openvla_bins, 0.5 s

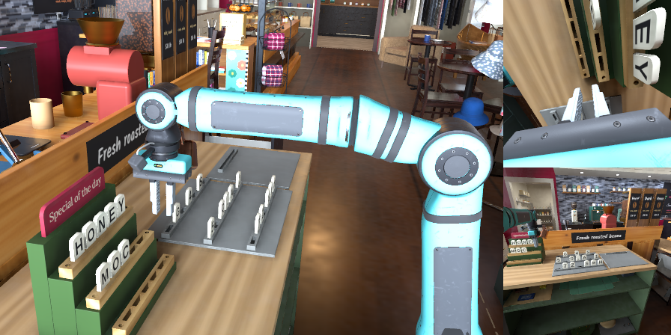R -189 87 1026, -6 93 37, -98 -12 15, 20. Base. Camera 624, 5 -93 -36

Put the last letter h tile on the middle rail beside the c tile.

176 113 213 128 128 128 46 128 128 128
